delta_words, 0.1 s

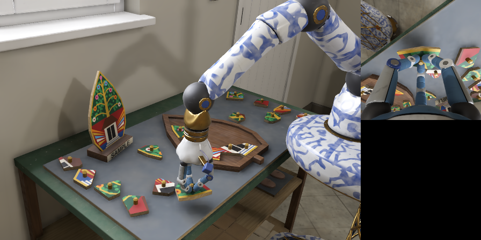R 63 574 753, 1 100 0, -98 1 22, 7, tips 0 -11 146, 10 5 146, -10 6 146. Base. Camera 653, 3 45 89, 100 -6 0

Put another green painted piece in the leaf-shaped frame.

R right 1 up 10 away 30 cw 8 close 7t500507496i489494494m510493494 B500500500
